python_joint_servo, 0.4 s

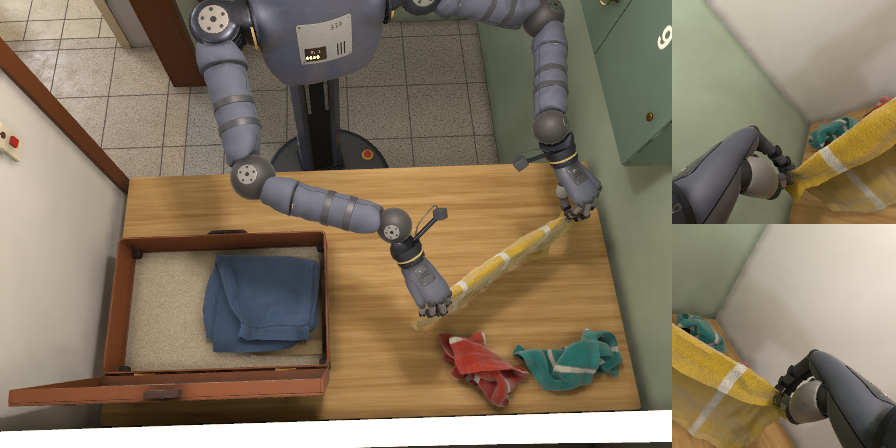R joints 75 4 -80 64 28 -51 57, 722 90 268, 33 11 -94, 89 29 34, 0, tips 17 41 123, 21 56 126, 5 52 126, -12 47 122, -27 49 110. L joints 32 69 -34 103 28 -55 56, 604 455 266, 32 11 -94, -89 -29 -34, 0, tips 13 -38 125, 22 -50 126, 8 -51 125, -13 -47 121, -28 -49 109. Torso joints 803. Base. Camera 900 -164 1402, -35 7 -94, 26 97 -2
right.servo_j([1.301, 0.070, -1.403, 1.109, 0.485, -0.882, 0.992])
right.gripper.move(0.000)
right.move_thumb(0.017, 0.041, 0.123)
right.move_index(0.021, 0.056, 0.126)
right.move_middle(0.005, 0.052, 0.126)
right.move_ring(-0.012, 0.047, 0.122)
right.move_little(-0.027, 0.049, 0.110)
left.servo_j([0.553, 1.197, -0.593, 1.803, 0.493, -0.953, 0.978])
left.gripper.move(0.000)
left.move_thumb(0.013, -0.038, 0.125)
left.move_index(0.022, -0.050, 0.126)
left.move_middle(0.008, -0.051, 0.125)
left.move_ring(-0.013, -0.047, 0.121)
left.move_little(-0.028, -0.049, 0.109)
torso.move(0.803)
base.move(0.000, 0.000, 0.000)

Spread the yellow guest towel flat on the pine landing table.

right.servo_j([1.301, 0.071, -1.402, 1.110, 0.484, -0.882, 0.992])
right.move_thumb(0.022, 0.081, 0.099)
right.move_index(0.019, 0.028, 0.112)
right.move_middle(0.005, 0.038, 0.118)
right.move_little(-0.027, 0.050, 0.109)
left.servo_j([0.552, 1.199, -0.592, 1.804, 0.492, -0.952, 0.978])
left.move_thumb(0.021, -0.084, 0.097)
left.move_index(0.018, -0.024, 0.112)
left.move_middle(0.005, -0.038, 0.118)
left.move_ring(-0.013, -0.048, 0.121)
